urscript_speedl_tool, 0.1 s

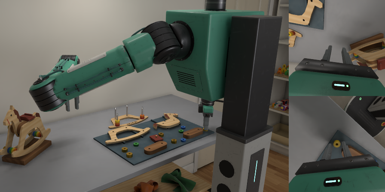R 329 640 1497, -1 100 0, -9 0 -100, 34. L -322 496 1351, 1 100 0, -77 1 -64, 34. Base. Camera 673, 1 31 95, 100 -2 0

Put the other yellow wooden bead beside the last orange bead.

speedl(in_tool([0.002, 0.006, 0.031, 0.00, 0.00, 0.00]), a=5) # right
rq_move(177) # right
speedl(in_tool([0.000, 0.000, 0.000, 0.00, 0.00, 0.00]), a=5) # left
rq_move(176) # left
set_base([0.000, 0.000, 0.00])
